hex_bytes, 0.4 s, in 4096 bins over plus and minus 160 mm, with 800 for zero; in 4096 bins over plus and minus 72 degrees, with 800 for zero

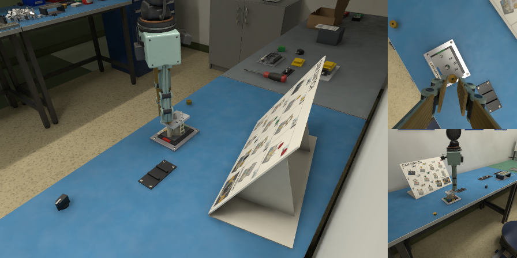R -87 440 687, 0 100 0, 30 0 -95, 25. Base. Camera 553, 0 59 81, 100 1 0

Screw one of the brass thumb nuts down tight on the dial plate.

8158377FC7FD7FE438DBD800800800
